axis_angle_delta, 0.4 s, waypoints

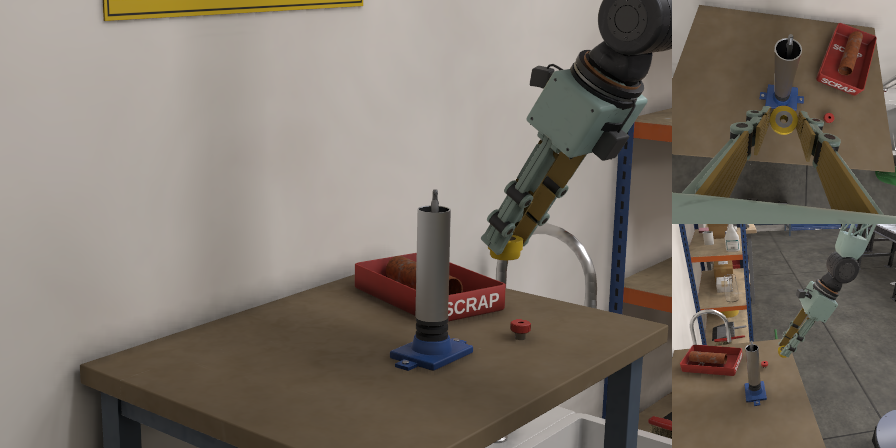R 760 -6 210, 52 -1 -85, -2 -100 0, 46. Camera -50 1234 577, 65 -72 -24, -74 -67 0

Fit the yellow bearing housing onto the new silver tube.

position: 6.7 0.2 9.3; rotation: -0.12 -0.70 0.71 0.7; gripper: 3.6
